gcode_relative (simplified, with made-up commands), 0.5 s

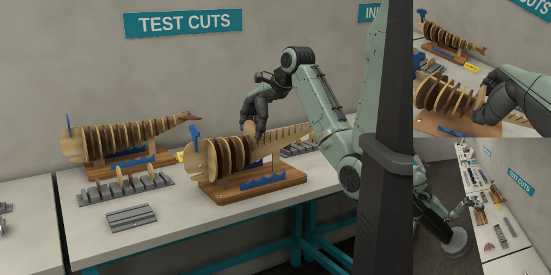R 475 226 983, -3 21 -98, 94 34 4, 60, tips 21 17 149, 27 103 150, 5 88 148, -16 91 146. Base. Camera -574 341 1307, 95 2 -31, 1 -100 -5

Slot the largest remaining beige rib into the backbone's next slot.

G91 G1 X0.2 Y-0.2 Z-4.7 A0.0 B0.0 C0.0 S44.7
